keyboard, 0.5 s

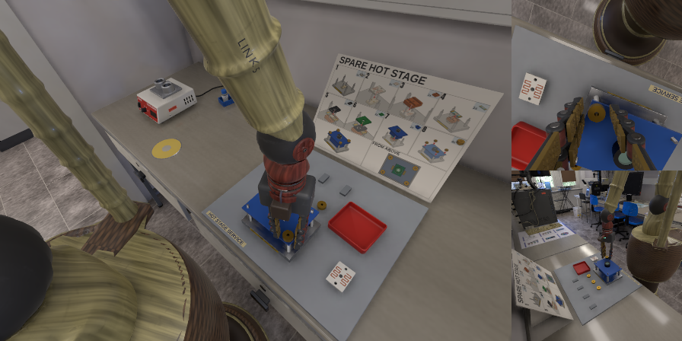R 18 504 276, 0 100 0, -94 0 34, 38. Base. Camera 615, -8 73 68, 99 10 0

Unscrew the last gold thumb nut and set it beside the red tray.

> f1 s1 e1 x23
